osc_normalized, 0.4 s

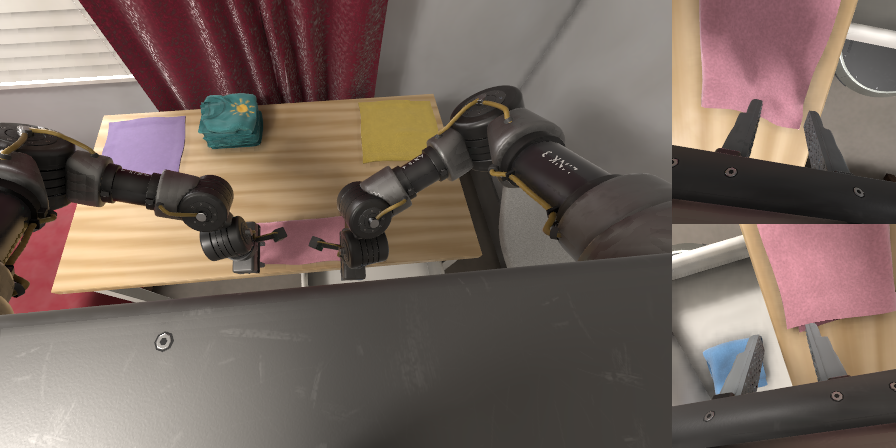R 325 -47 897, 18 13 -98, 98 -6 17, 44. L 360 166 897, 17 -6 -98, -98 5 -17, 44. Base. Camera 109 -5 1616, 40 -4 -91, -9 -100 0

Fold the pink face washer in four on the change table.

[-0.027, -0.002, -0.001, 0.085, -0.021, 0.052, 0.21, 0.019, 0.006, -0.001, -0.032, 0.003, 0.139, 0.20, 0.000, 0.000, 0.000]
